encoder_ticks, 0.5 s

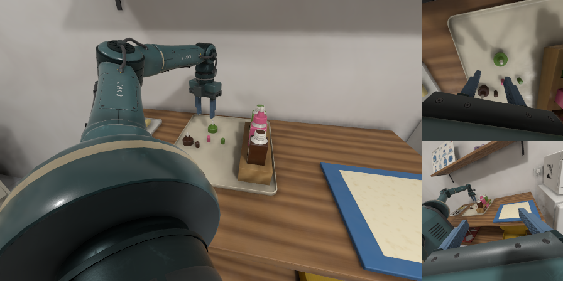R joints 18 38 40 123 -59 91 -19, 337 -280 266, 36 93 -7, 93 -37 -7, 110. L joints -21 107 8 62 -69 86 3, 366 666 92, 0 0 -100, 46 -89 0, 51. Torso joints 237. Base. Head 61 34. Camera 71 78 404, 40 73 -56, 88 -48 0
2249,2478,2505,3447,1381,3081,1837,110,1807,3269,2144,2749,1258,3032,2078,51,237,0,0,2048,2747,2432

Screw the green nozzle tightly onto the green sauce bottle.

2249,2478,2505,3446,1381,3081,1837,110,1654,3317,2203,2693,1335,2980,2059,51,236,0,0,2048,2747,2432
